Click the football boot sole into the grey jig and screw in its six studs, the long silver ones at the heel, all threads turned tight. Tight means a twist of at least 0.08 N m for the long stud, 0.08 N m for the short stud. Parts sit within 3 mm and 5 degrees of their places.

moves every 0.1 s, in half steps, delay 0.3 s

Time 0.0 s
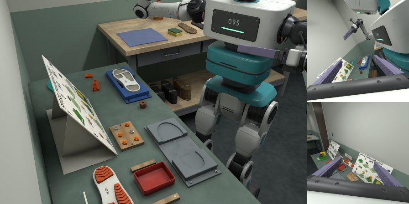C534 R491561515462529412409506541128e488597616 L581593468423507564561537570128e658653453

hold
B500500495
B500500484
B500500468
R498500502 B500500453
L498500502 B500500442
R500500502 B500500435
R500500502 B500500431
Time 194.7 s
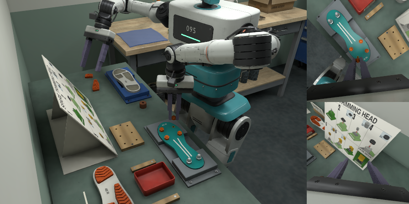C534 R433632510470582451415500552076e465591616 L520660458500600500400500507016e560566400

L500548502
L500542500e484516504
L500524500
L500514500
L500512500
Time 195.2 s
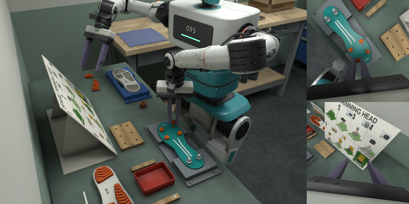C534 R433632510470582451415500552076e465591616 L520667458500600500400500507016e557569400

L500508500
hold
hold
L500506500500546500500
L500506500500592500500
L500504500500610500500e500500500
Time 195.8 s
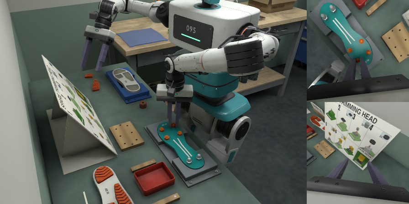C534 R433632510470582451415500552076e465590616 L520669458500600500400500507016e556570400

L500504500500612502500
L500504500500612502500
L498504500500612500500e500500498
L498504500500612500500
L498504500500612500500
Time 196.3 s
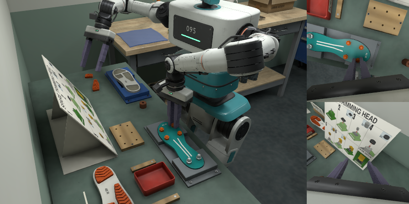C534 R433632510470582451415500552076e465591616 L521669458500600500440500580016e557571400

L498504502500612500500e498500500
L498504502502612500500
L498504502502612500500e500498500
L498504502502612500500
L499504504502612500500
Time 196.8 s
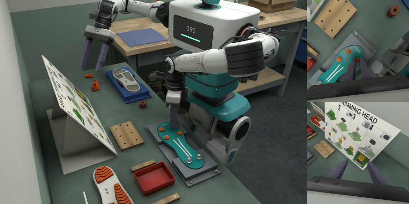C534 R433632510470582451415500552076e465591616 L521669458500600499540501592016e557570400

L499504504502612500500e498502500
L499504504502612500500
L501504504502612500500
L501504504502612500500e498502500
L501504504502612500500
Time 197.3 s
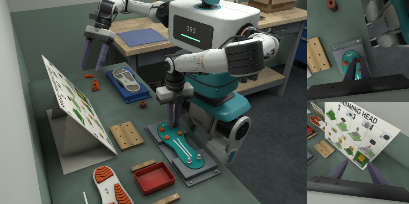C534 R433632510470582451415500552076e465591616 L520669457500600500599500512016e556570400

L501504504500612500500
L503504503500612500500
L503504503500612498500e495502503
L503504503500612498500
L503504503502612498500e497498503
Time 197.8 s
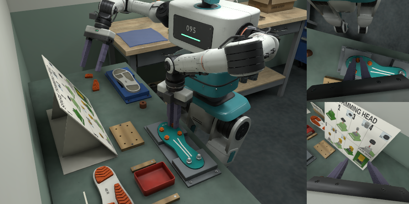C534 R433632510470582451415500552076e465590616 L520669458500600500560500420016e557571400

L503504503502614498500
L502504502500614500500
L502504502500604500510
L502504502500564498509
L502504502500524498500
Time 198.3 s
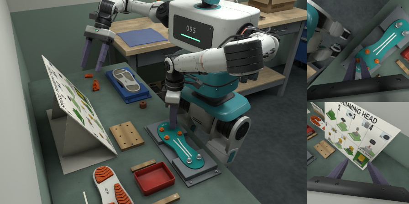C534 R433632510470582451415500552076e465591616 L520669458500600500460500408016e556570400

hold
hold
hold
L500500500500452500500e502492500
L500500500500404500500
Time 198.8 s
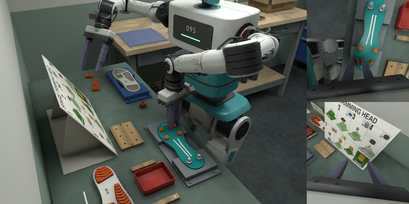C534 R433632510470582451415500552076e465591616 L520670458500600499428500431025e556571400

L500500500500386500500
L500500500500384500500e500498500
L500500500500384500500
L500500500500384500500
L502500500500384500500e503500497
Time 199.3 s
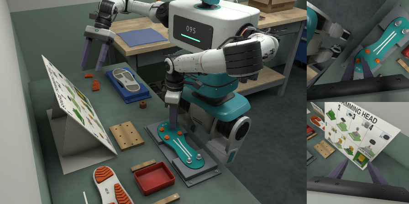C534 R433632510470582451415500552076e465591616 L520670458500600500499500400025e556571400

L502500500500386500500
L500500500500386500500
L500500500500384500500e502498500
L500500500500384500500
L500500500500386500500
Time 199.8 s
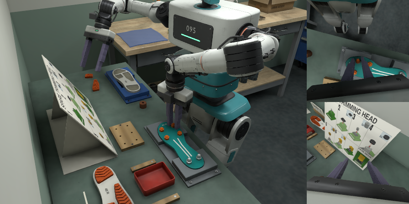C534 R433632510470582451415500552076e465591616 L521670458500600500588500452025e556571400

L500500500500386500500e500498500
L500500500500384500500
L500500500500384500500
L500500500500384500500e502498500
L500500500500386500500
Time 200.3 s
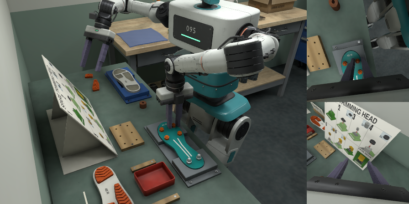C534 R433632510470582451415500552076e465591616 L521670458500600500583500556025e556570400

L500500500498386500500
L500500500498384500500
L500500500500384500500e500498500
L498500500500386500500
L498500500500386500500
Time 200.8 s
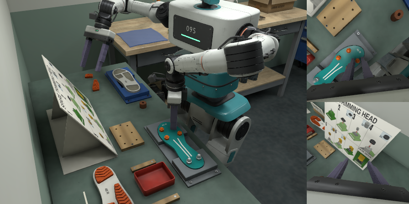C534 R433632510470582451415500552076e465591616 L521670458500600500488500599025e556571400

L500500500500384500500e500498500
L500500500500392500475
L500500500500434500500
L500502500500476500500
hold
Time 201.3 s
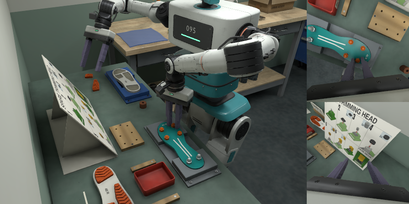C534 R433632510470582451415500552076e465591616 L520670458500600500411500546025e556571400

L500500500
hold
hold
hold
hold
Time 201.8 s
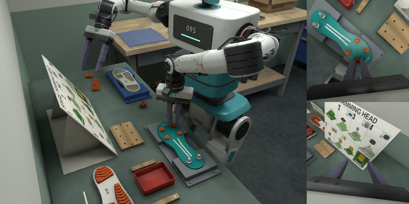C534 R433632510470582451415500552076e465590616 L520670458500600500404500528016e556571400

hold
L500500500500548500500
L500500500500598500500e498496502
L500500500500614500500
L500500500500614502500
L498498500500616502500
L498498500500616500500e498496502
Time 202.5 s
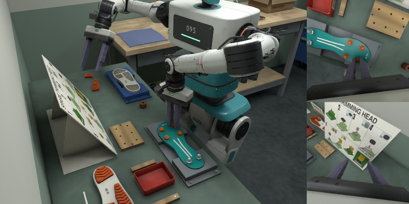C534 R433632510470582451415500552076e465591616 L521670458500600500434500576016e556571400

L498498500500616500500
L498498502500614502500
L498498502500614502500e502496500
L498498502502616500500
L499498504500616500500
